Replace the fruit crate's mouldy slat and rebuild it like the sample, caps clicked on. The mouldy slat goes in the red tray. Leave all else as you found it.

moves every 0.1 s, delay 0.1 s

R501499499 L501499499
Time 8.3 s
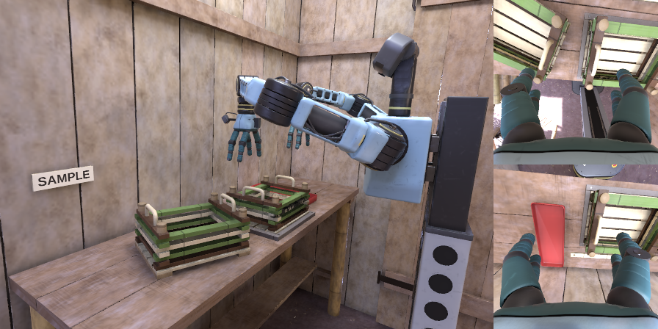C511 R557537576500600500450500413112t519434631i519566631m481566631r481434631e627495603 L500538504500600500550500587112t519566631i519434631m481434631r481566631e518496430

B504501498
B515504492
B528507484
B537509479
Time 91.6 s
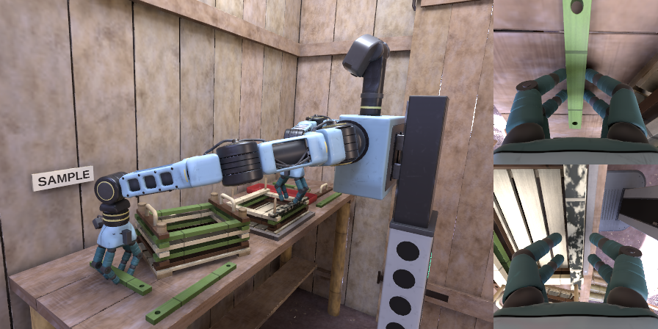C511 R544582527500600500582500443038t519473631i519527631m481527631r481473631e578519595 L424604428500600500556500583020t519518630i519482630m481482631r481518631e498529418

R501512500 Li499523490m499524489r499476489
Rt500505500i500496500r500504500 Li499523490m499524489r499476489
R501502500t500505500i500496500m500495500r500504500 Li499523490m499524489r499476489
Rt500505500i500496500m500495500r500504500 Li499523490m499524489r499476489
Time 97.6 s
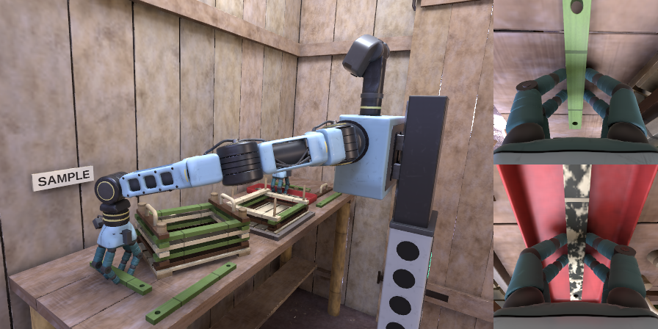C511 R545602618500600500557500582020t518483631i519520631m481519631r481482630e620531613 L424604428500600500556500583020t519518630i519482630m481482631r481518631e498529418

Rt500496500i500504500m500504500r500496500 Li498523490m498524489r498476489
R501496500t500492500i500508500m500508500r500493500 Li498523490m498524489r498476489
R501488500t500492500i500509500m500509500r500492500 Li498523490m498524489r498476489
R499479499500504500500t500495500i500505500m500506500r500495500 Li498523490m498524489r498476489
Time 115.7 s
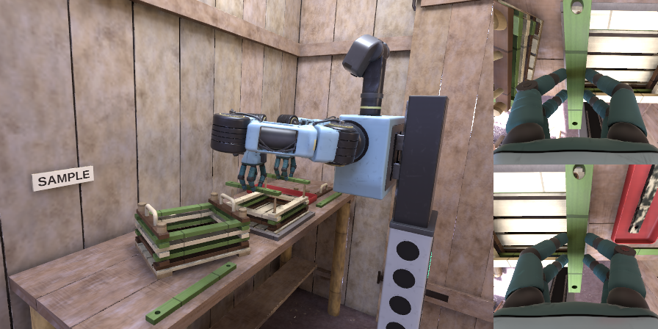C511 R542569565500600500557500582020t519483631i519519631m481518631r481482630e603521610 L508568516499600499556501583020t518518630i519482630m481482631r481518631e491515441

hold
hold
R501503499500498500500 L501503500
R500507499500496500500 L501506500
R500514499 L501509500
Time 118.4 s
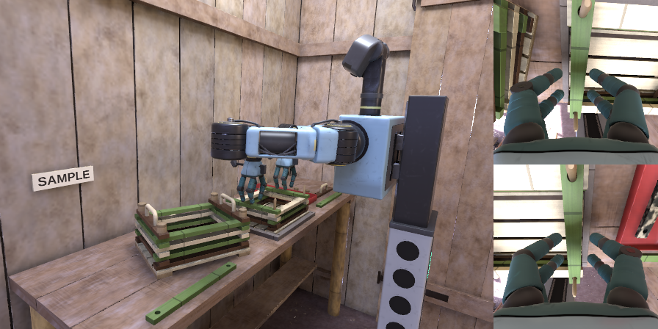C511 R543577566500600500559500581038t519473631i519527631m481527631r481473631e605525611 L507576514500600501552499585037t519527631i519473631m481473631r481527631e491519439

R531483521500522500500 L484457451499477500500
R533489523500522500500 L483460447500477499500
R534493523500523499500 L481465443500477499500
R535496524500523499500 L480469440499477499500
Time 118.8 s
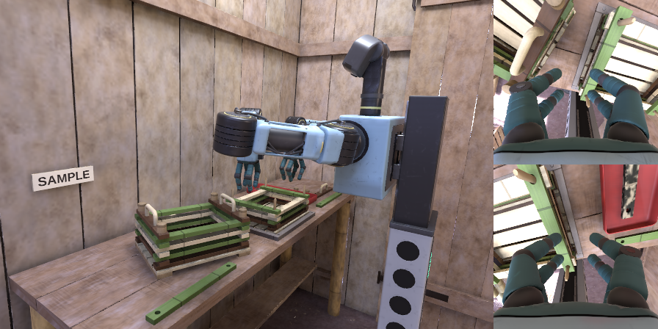C511 R552571572499600500576501565038t519473631i519527631m481527631r481473631e617523613 L502562500500600501530499595038t519527631i519473631m481473631r481527631e495514424

R535499524500523499500 L479477438499476500500
R535501524501522499500 L479485436498476500500
R535503524501522499500 L479494434499476500500
R535505524500522499500 L479502433499476500500
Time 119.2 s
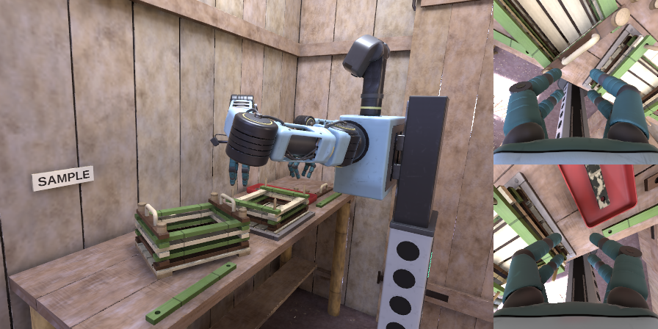C511 R563570580499600500590501543038t519473631i519527631m481527631r481473631e632522613 L496553481500600502504498600038t519527631i519473631m481473631r481527631e505515406

R535506524500522500500 L478509434499476500500
R535508523500522500500 L478513434498476500500
R534509523501522500500 L478515434498477500500
R534510523500522499500e527497489 L478516434499477500500e542512475
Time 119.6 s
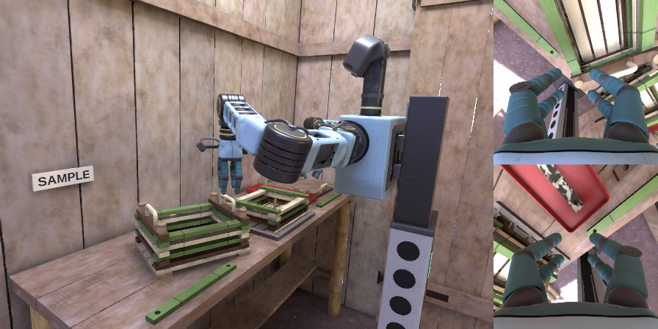C511 R574572588499600500598501519038t519473631i519527631m481527631r481473631e648521610 L488555460500600502478499597038t519527631i519473631m481473631r481527631e519520392

R534510523500523499500 L478516434499477500500
R534510524500523499500 L479517436499477500500
R535510524501523500500 L481520439499477500500
R534511524501522500500 L482524444499478501500
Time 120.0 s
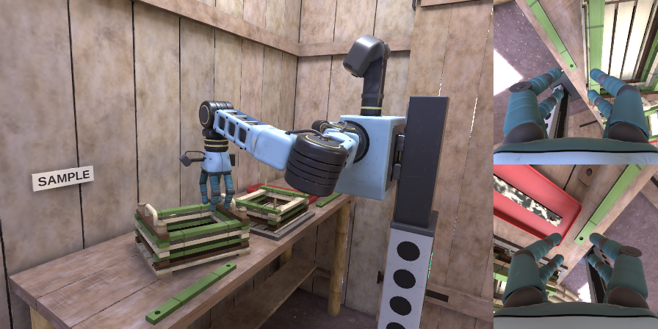C511 R585575596500600499600500493038t519473631i519527631m481527631r481473631e661520604 L481560439501600502453499588038t519527631i519473631m481473631r481527631e532523384

R534512523500522500500 L485531452499479501500e522503493
R533514522500522500500e526497477 L488538460498480501500e515504496
R531517521500522500500 L491547471498480500500e511505497
R529521520501522500500 L494553481499481500500
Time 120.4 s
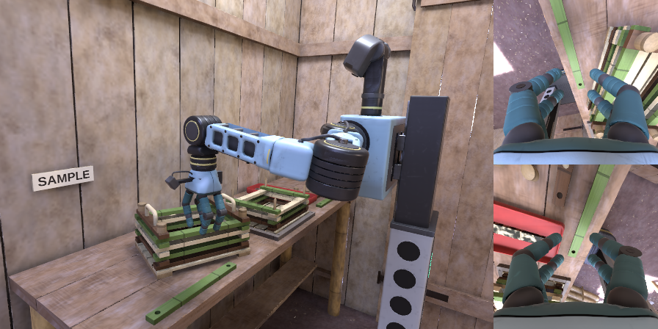C511 R596579604500600499595500469038t519473631i519527631m481527631r481473631e672518596 L476569423501600501434499575038t519527631i519473631m481473631r481527631e540524381

R523524515500520499500 L497551489499482501500
R516524511500517499500 L500542494499486501500
R509517506500511499500 L501527497499491501500
R504509503501506500500
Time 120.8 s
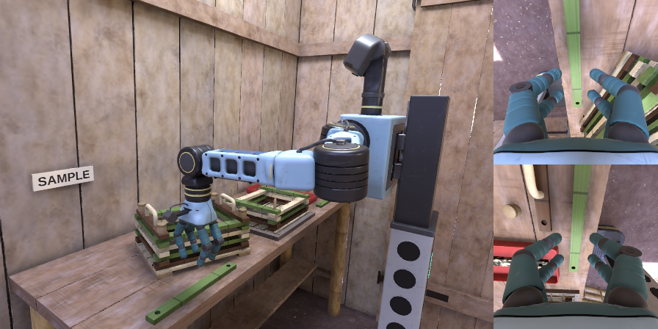C511 R604586609500600499585500448038t519473631i519527631m481527631r481473631e676517591 L474585418501600500420500560038t519527631i519473631m481473631r481527631e541524381

L501505500
hold
R501500500
hold
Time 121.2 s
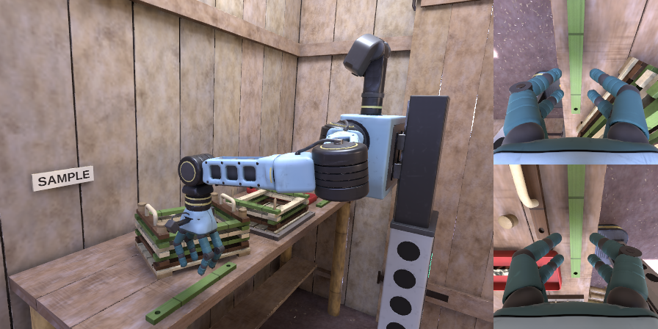C511 R605589610500600500582500443038t519473631i519527631m481527631r481473631e677517591 L474589418500600500418500557038t519527631i519473631m481473631r481527631e541524381

R501505500 L500504500
R501513500 L500512500500499500500
R501523500500501500500 L499523500
R501532500 L499533500
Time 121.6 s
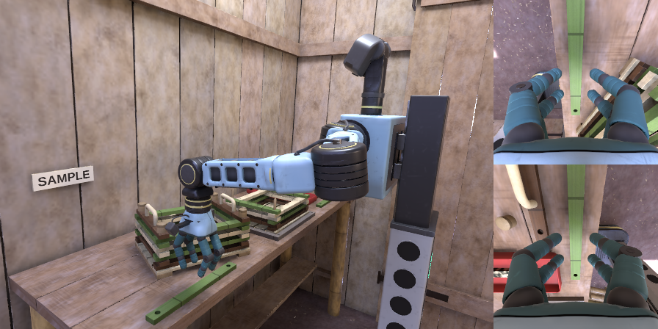C511 R605591610500600500582500443038t519473631i519527631m481527631r481473631e676517591 L474591418500600500418500557038t519527631i519473631m481473631r481527631e540524381

R501535500500501500500 L499534500e493501502
R501530500 L500530500e494503502
R501521500t500505500i500495500m500495500r500504500 L501520500t500495500i500505500m500505500r500495500
R501512500 L501511500
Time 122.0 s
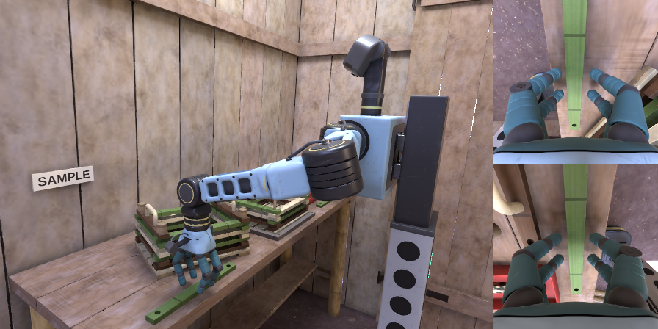C511 R605602611500600500582500442038t519473631i519527631m481527631r481473631e674518594 L474602418500600500417501556038t519527631i519473631m481473631r481527631e538524382

Rt500505500i500495500r500504500 L501505500t500495500i500505500m500505500
Rt500505500i500495500m500496500r500504500 Lt500495500i500505500m500505500r500495500
Rt500505500i500495500m500496500r500504500 Lt500496500i500505500m500505500
Rt500505500i500495500m500496500r500504500 Lt500496500i500505500m500505500r500495500
